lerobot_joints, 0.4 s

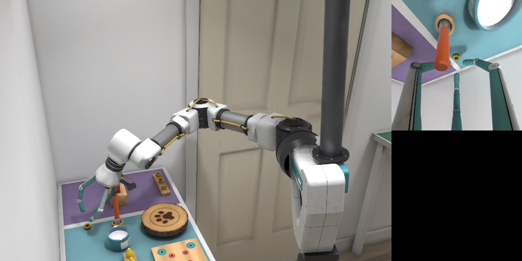R joints 91 48 -90 112 59 -76 17, 708 -186 864, 45 1 -89, 56 77 30, 37, tips 0 -25 199, 22 12 200, -21 12 199. Torso joints 261. Base. Camera 348 857 1664, 1 -91 -42, -100 -2 2
{"j1.pos": 90.5, "j2.pos": 47.9, "j3.pos": -90.1, "j4.pos": 112.1, "j5.pos": 59.5, "j6.pos": -75.6, "j7.pos": 17.5, "grip.pos": 21, "thumb_x.pos": 0.0, "thumb_y.pos": -25.2, "thumb_z.pos": 199.4, "index_x.pos": 21.7, "index_y.pos": 12.3, "index_z.pos": 199.7, "middle_x.pos": -21.2, "middle_y.pos": 12.2, "middle_z.pos": 199.3, "t1.pos": 261.3, "forward.pos": 0.0, "left.pos": 0.0, "turn_left.pos": 0.0}

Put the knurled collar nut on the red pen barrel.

{"j1.pos": 92.9, "j2.pos": 39.8, "j3.pos": -88.6, "j4.pos": 95.9, "j5.pos": 76.4, "j6.pos": -82.1, "j7.pos": 6.2, "grip.pos": 21, "thumb_x.pos": 0.0, "thumb_y.pos": -25.4, "thumb_z.pos": 199.7, "index_x.pos": 21.8, "index_y.pos": 12.2, "index_z.pos": 199.6, "middle_x.pos": -21.0, "middle_y.pos": 11.8, "middle_z.pos": 199.6, "t1.pos": 261.3, "forward.pos": -0.1, "left.pos": 0.0, "turn_left.pos": 0.0}
